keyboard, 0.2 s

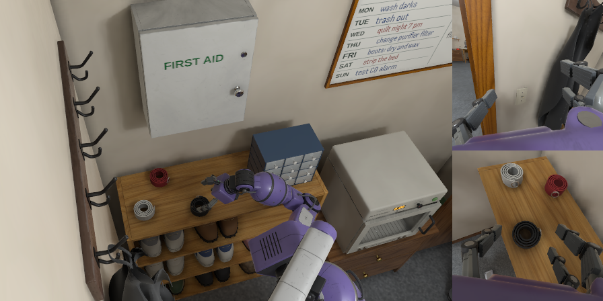R 13 1501 931, -57 80 17, 28 0 96, 105. L 80 1103 72, -96 7 26, 22 -35 91, 128. Camera 1601, 5 78 62, 100 -7 0

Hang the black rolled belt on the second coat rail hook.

R> a8 f25 w7
